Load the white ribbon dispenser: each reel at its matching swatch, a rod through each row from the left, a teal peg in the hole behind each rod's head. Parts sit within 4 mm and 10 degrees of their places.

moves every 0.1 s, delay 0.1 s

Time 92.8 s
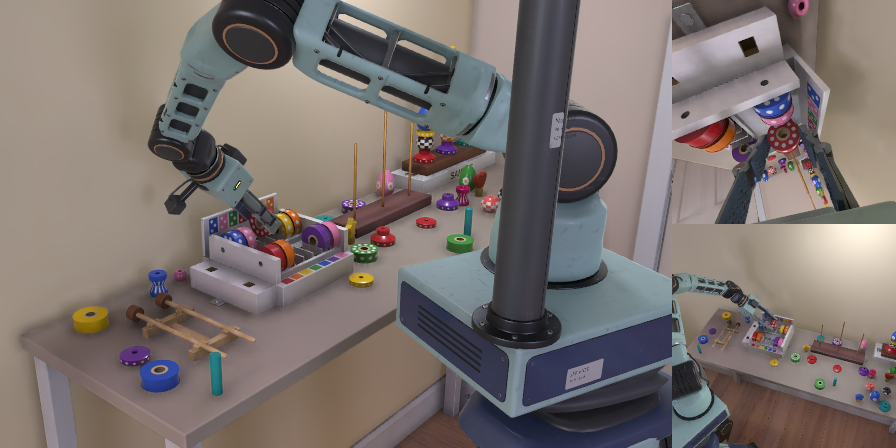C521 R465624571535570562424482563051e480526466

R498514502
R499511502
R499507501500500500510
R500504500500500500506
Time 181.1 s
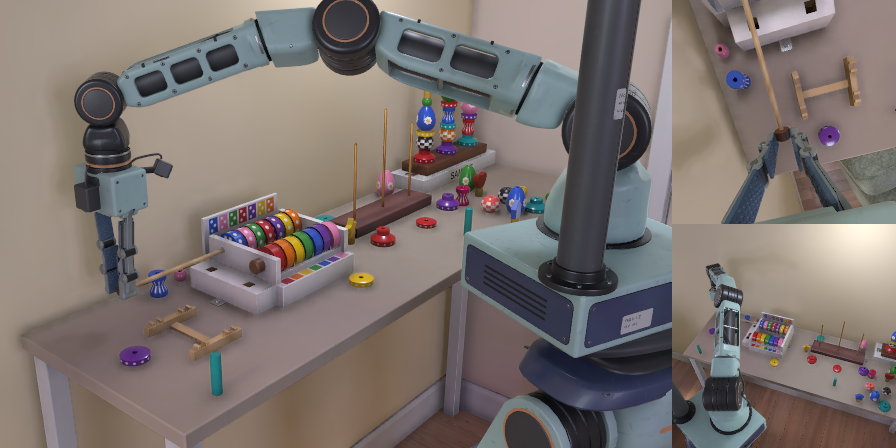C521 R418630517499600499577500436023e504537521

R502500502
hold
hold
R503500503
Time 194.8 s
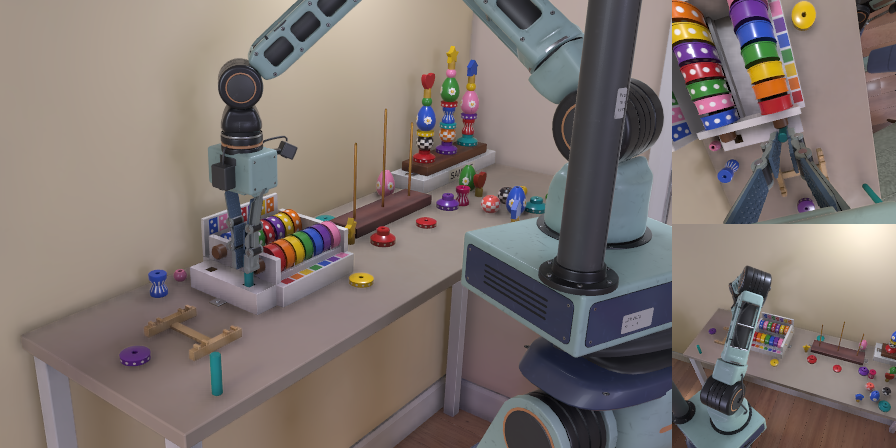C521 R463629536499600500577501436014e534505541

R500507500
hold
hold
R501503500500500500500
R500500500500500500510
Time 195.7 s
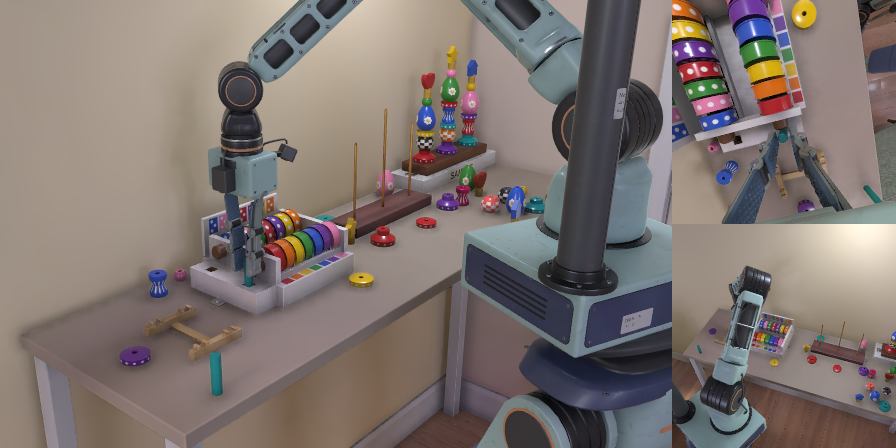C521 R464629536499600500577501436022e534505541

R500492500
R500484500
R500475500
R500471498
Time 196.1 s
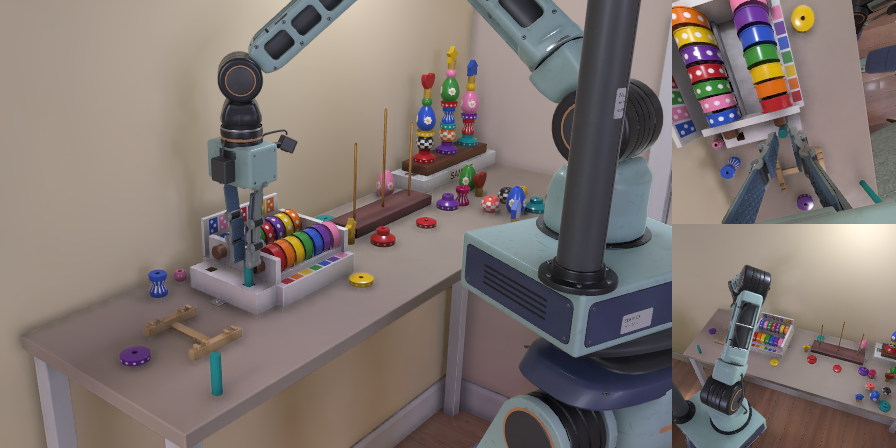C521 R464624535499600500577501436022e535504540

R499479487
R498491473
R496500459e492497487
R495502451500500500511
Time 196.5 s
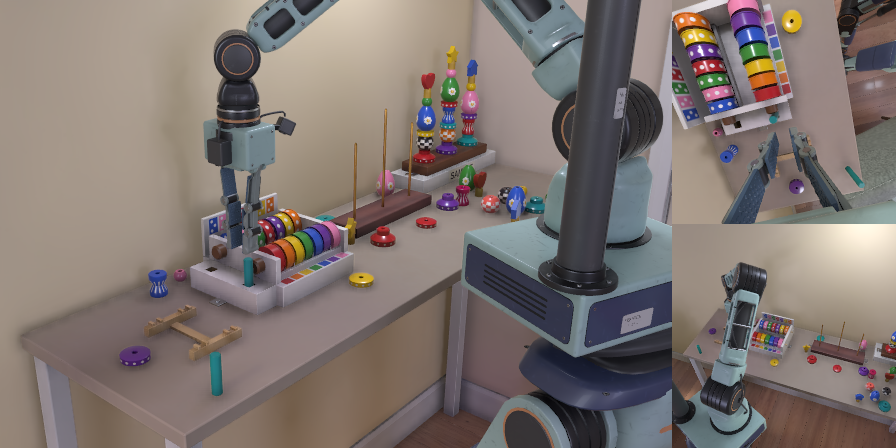C521 R463617527499600500577501436022e537499536

R496504446
R495504445
R495505445
R496505447
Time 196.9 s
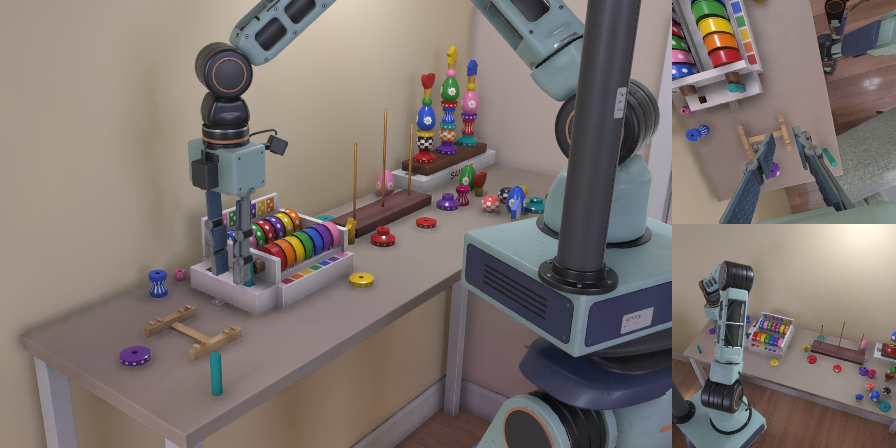C521 R461619501499600501577501436033e530498524

R496505446
R495507447499500500500
R495512452
R496515461
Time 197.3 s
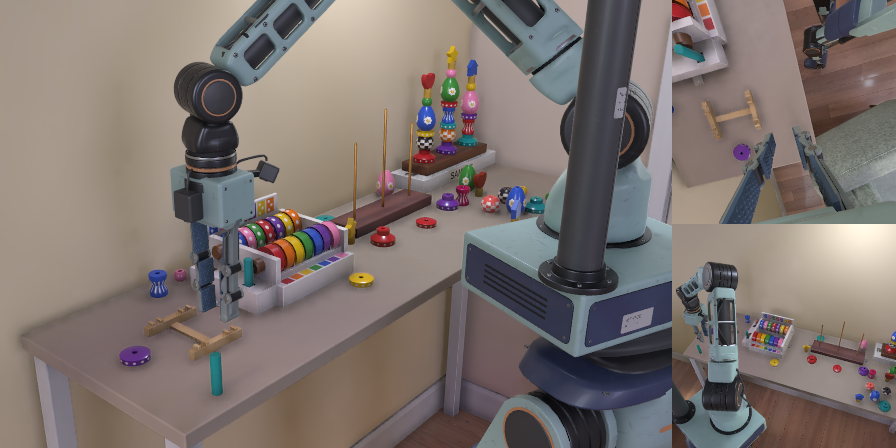C521 R460622478499600500577500436033e522501513

R498513476
R499511489
R499507497
hold
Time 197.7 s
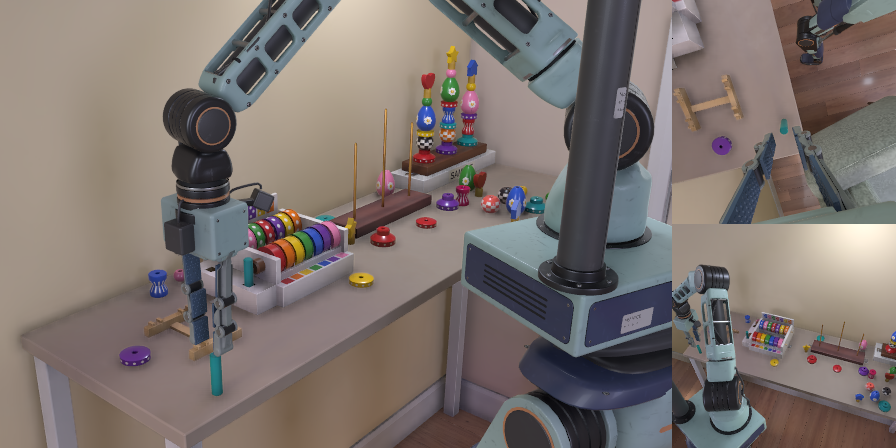C521 R460627471499600500577500436033e519504510

R500501500
hold
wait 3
R501505500
R501510500
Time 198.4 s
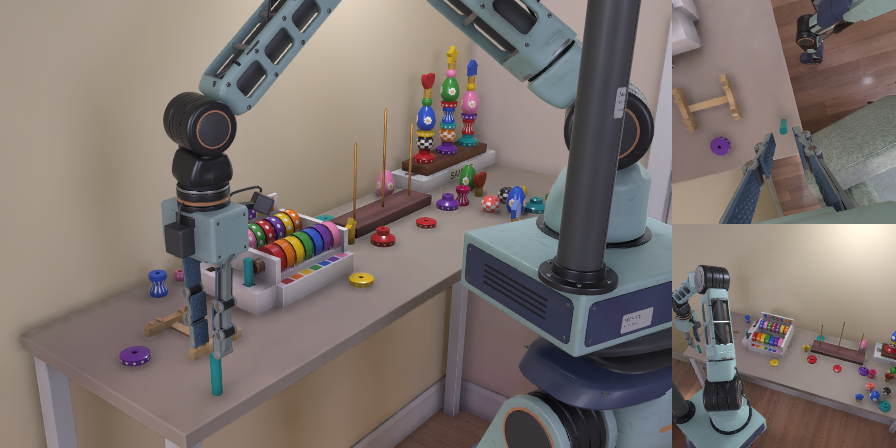C521 R460628471499600500577500436033e518505510

R500514500
R499514500
R500511500
R500507500500500500474
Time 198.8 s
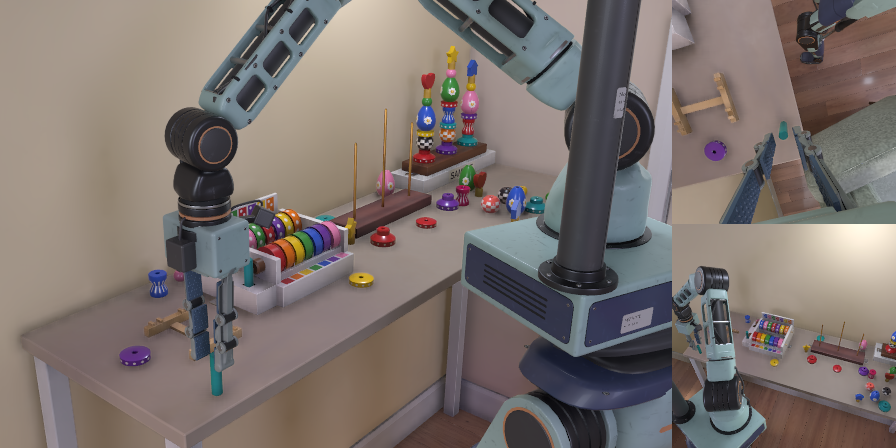C521 R460634471499600500577500436033e516508509

R500504500
hold
hold
hold
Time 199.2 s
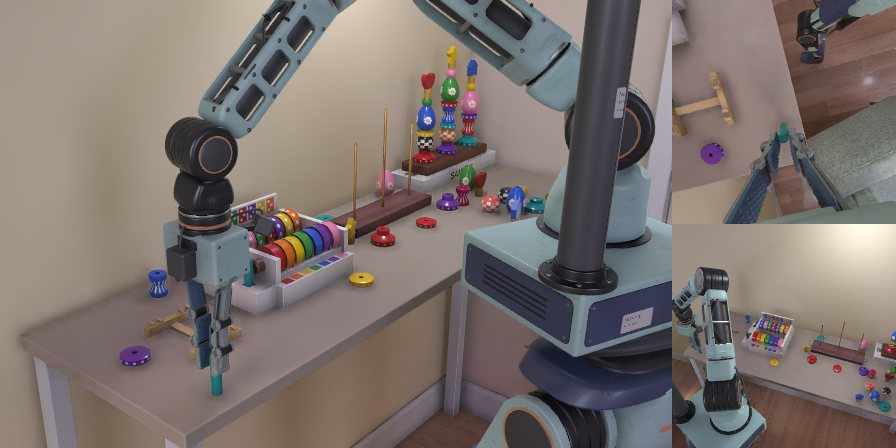C521 R460635471499600500577500436014e516508509

hold
hold
R500493500
R499486503
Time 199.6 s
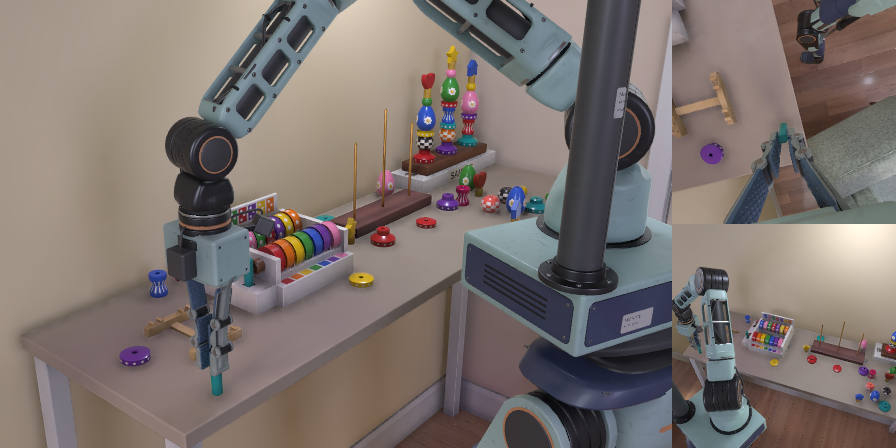C521 R460635471499600500577500436014e516508509

R498479514
R495475527
R493476538
R493481544
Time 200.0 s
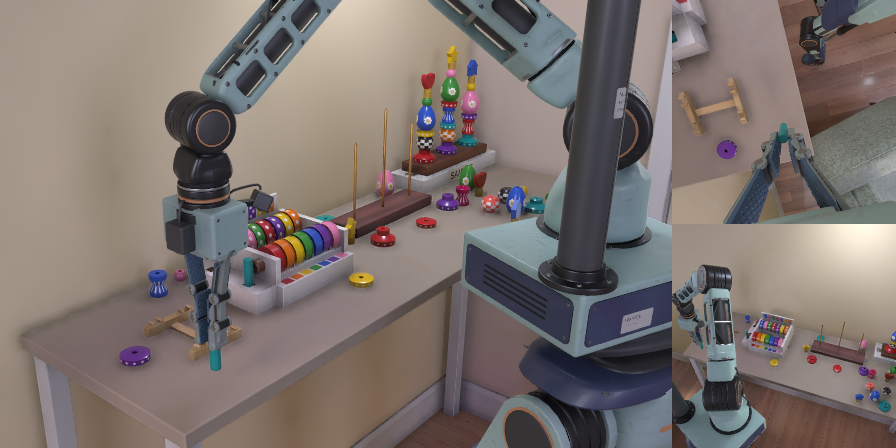C521 R458627477499600500577501436014e520504513

R492485547e512499526
R492486548
R492488548
R492488548
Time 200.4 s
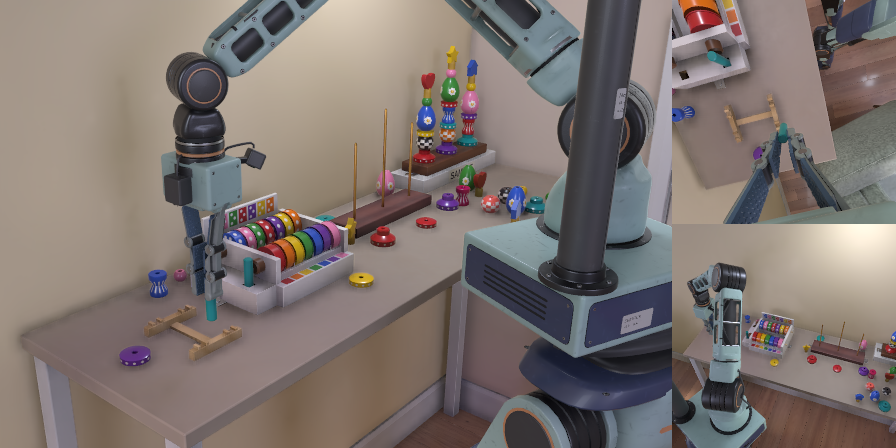C521 R454618500499600499577500436014e526503526

R492489548
R492489549
R491489549
R492490548
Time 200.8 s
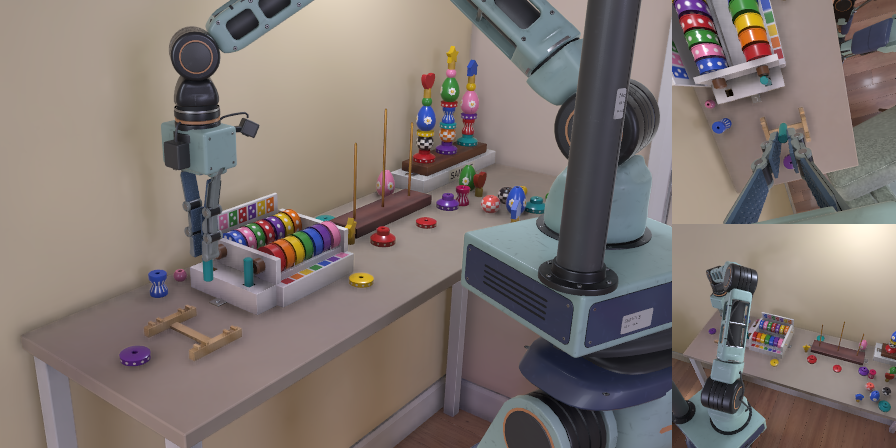C521 R450613521499600499577500436014e529505534

R492492549
R492496548
R494504541
R496512532
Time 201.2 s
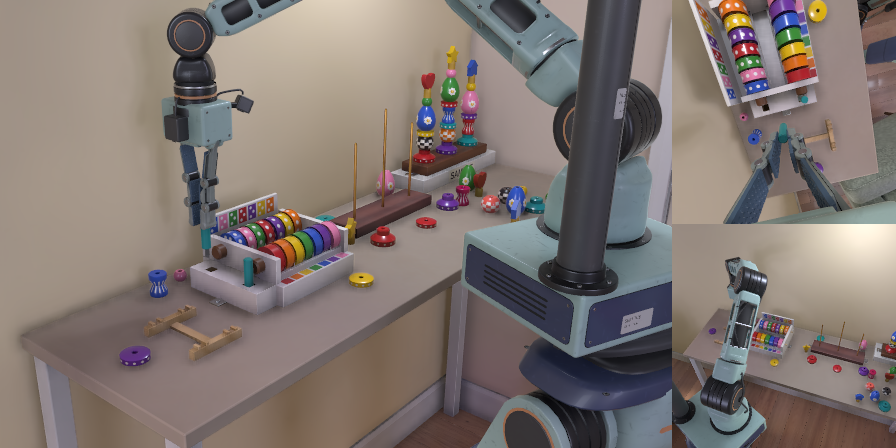C521 R446610540499600499577500436014e529509539

R498522519
R500528507
R501523501
R501513500
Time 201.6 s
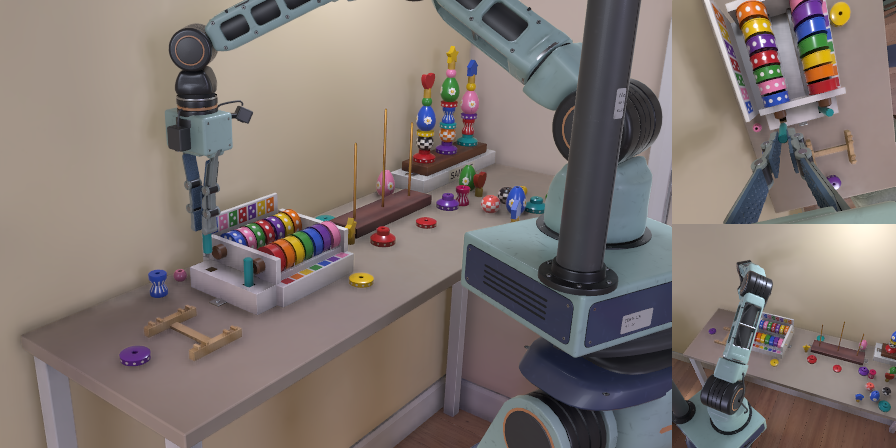C521 R445620549499600500577500436014e526516543

R501507500
hold
R500501500
hold
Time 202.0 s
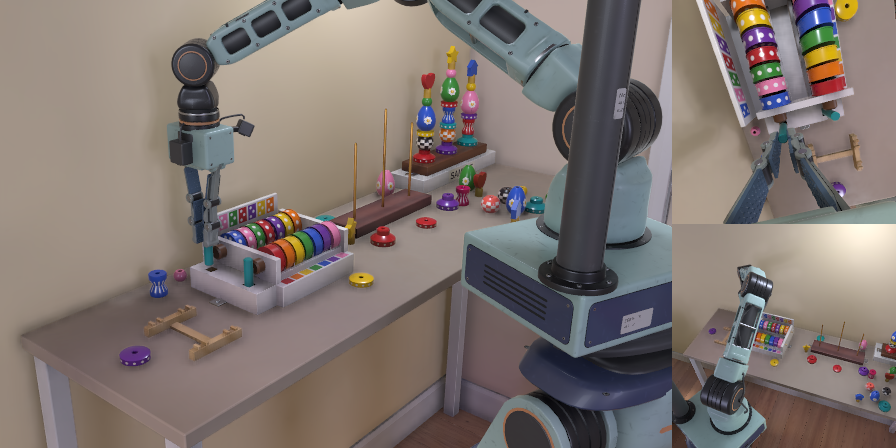C521 R445623549499600500577500436014e526517544

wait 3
R500501501
R501503502
R502505502499500500500
R502505502
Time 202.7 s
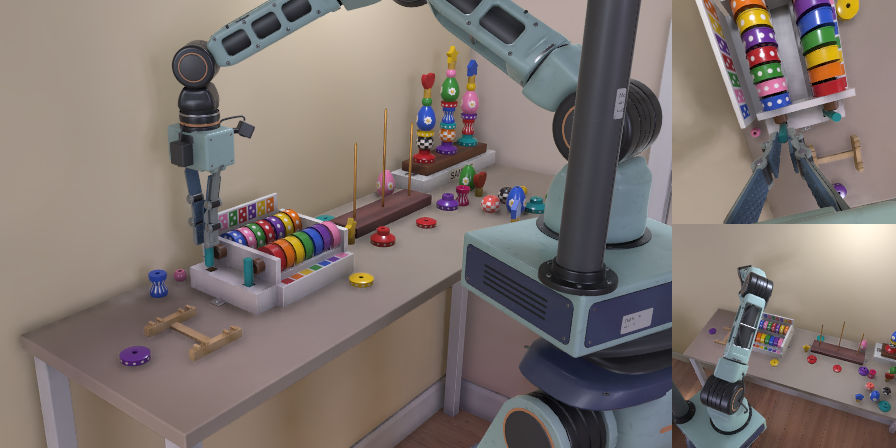C521 R446624550499600499577500436014e526517544

R501505501
R500505500
R500506500
R500506500
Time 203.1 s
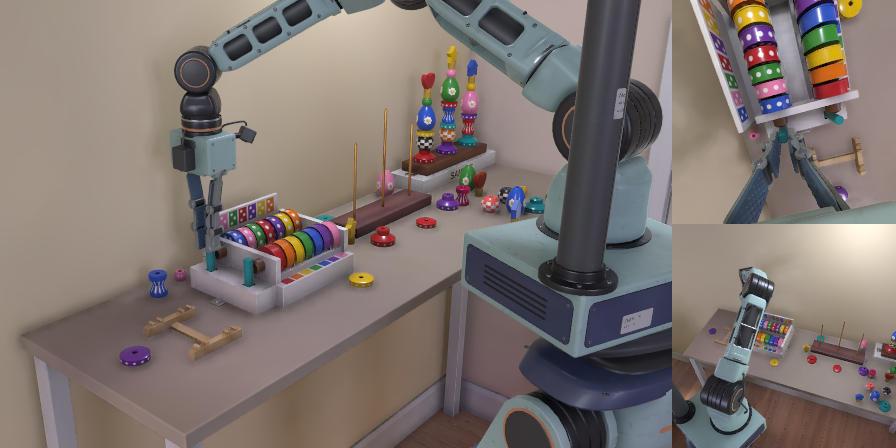C521 R446626550499600499577500436014e526518545

R500507500
R500508500
R500508500
R500509500
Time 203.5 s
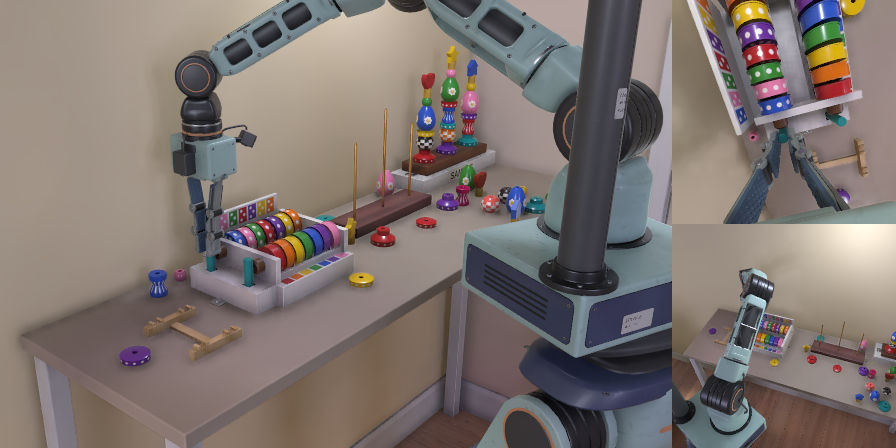C521 R446628550499600499577500436014e525519545

R500510500
R500509500
hold
hold
R500503500
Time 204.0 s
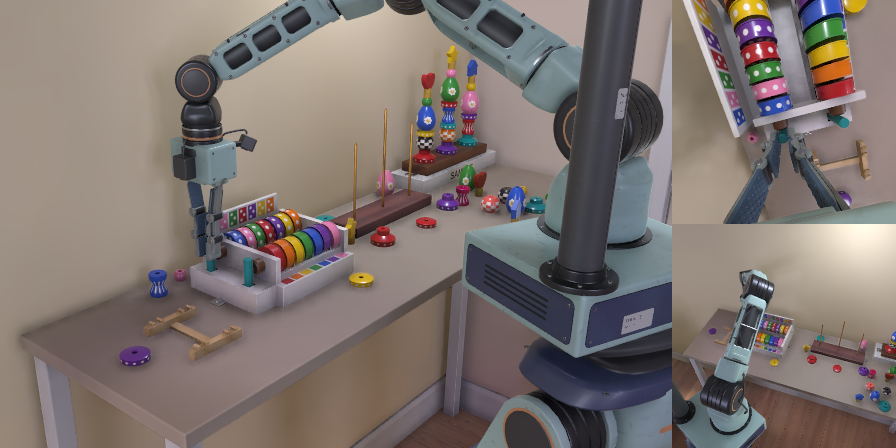C521 R446629550499600499577500436014e525520545

R500500500500500500510
R500500500500500500508
hold
hold
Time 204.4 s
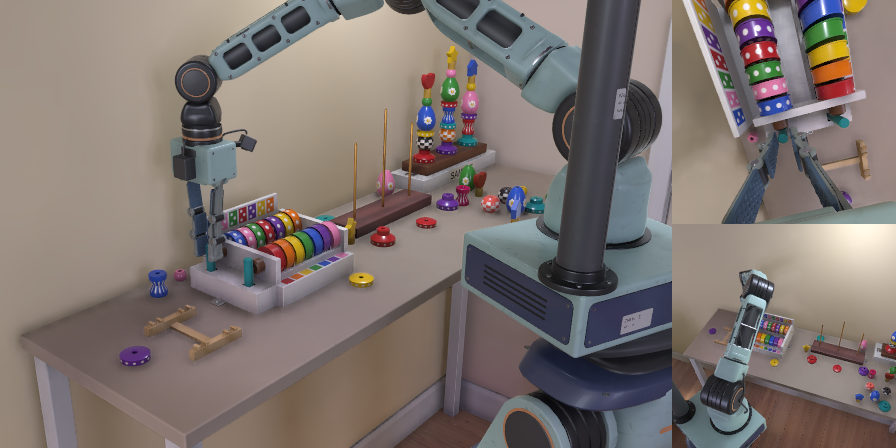C521 R446630550499600499577500436022e525520545

R500498500e502501503
R500493500
R500487500
R501478500
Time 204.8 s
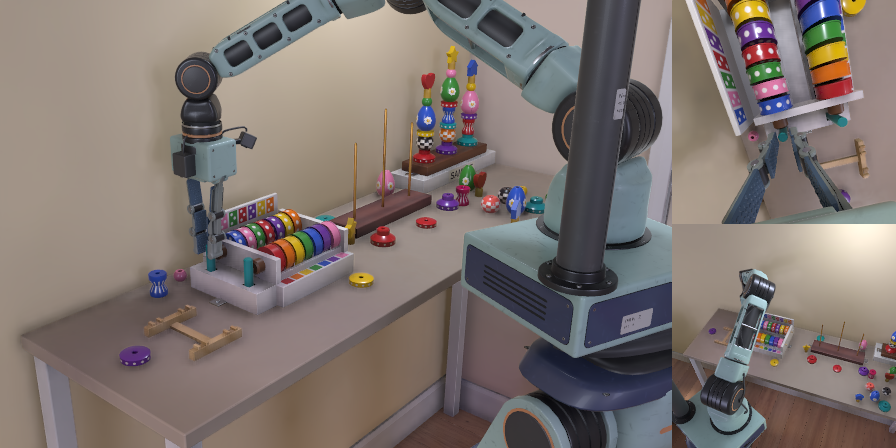C521 R446627550499600499577500436022e526520546

R502470499500500500540
R507466494500500500540
R512465489500500500540
R515468486500500499540
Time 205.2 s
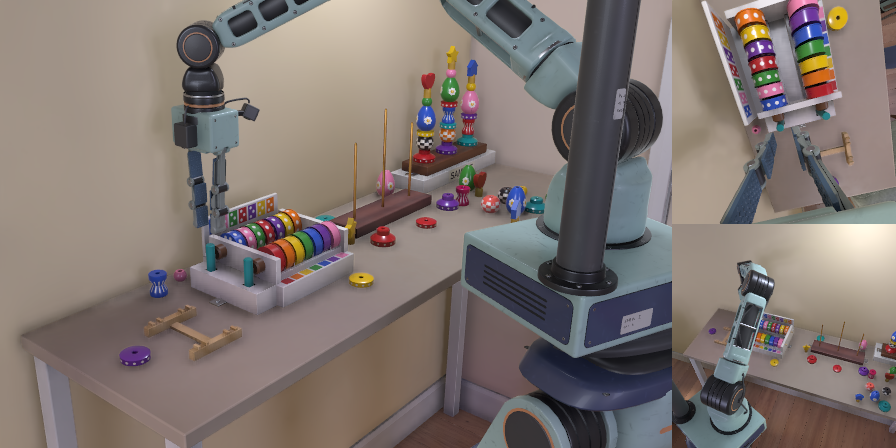C521 R448614548499600499577501436035e530513544

R516473487
R512482490
R507491494
R503496497
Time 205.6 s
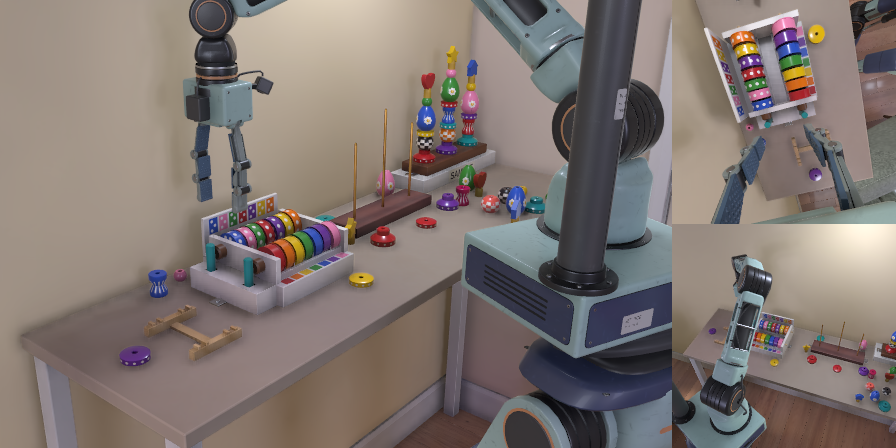C521 R454604544499600500577501436070e536503540

hold
R501499500
hold
hold
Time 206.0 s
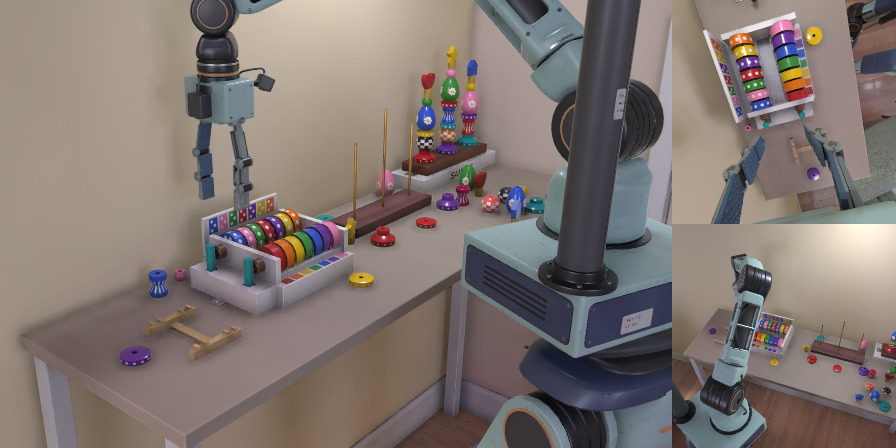C521 R455603543499600499577500436070e537502540

hold
hold
hold
hold
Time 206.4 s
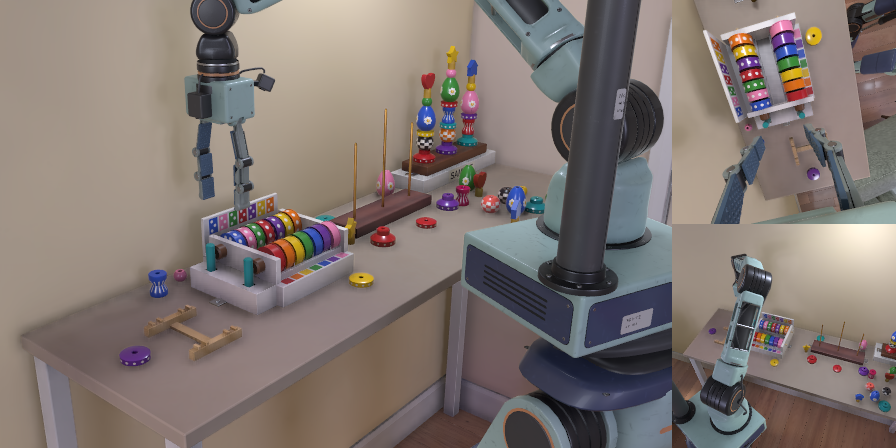C521 R455603543500600499577500436070e537502540

hold
hold
hold
hold
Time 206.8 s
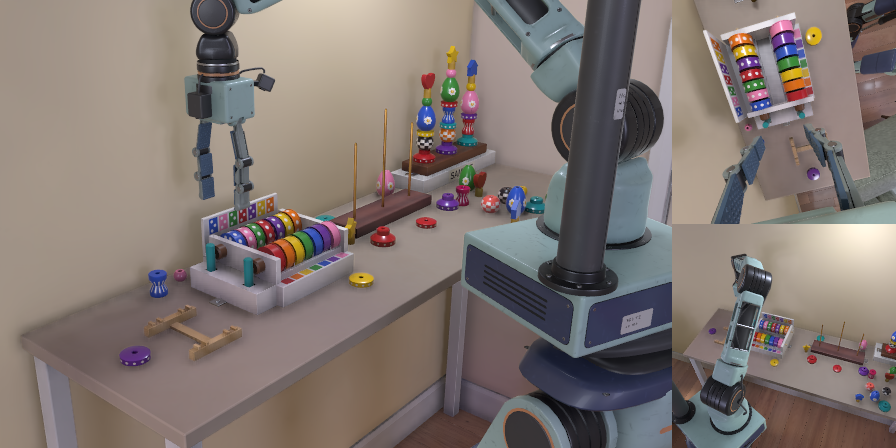C521 R455603543500600499577500436070e537502540

done
